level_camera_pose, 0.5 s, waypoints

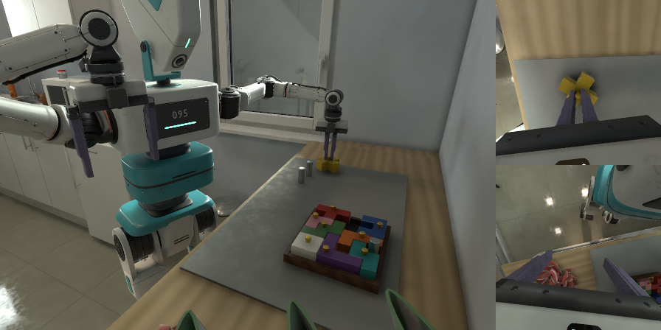R -269 233 590, 0 100 0, 76 0 65, 128. L 350 470 1215, 0 100 0, 93 0 -37, 13. Base. Camera 537, 0 38 92, 100 1 0
R433558397500600500576500565128 L587617554500600500593500463013 B500500500

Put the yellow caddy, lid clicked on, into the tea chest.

R432558397500600500576500565128 L585600531500600500596500473000
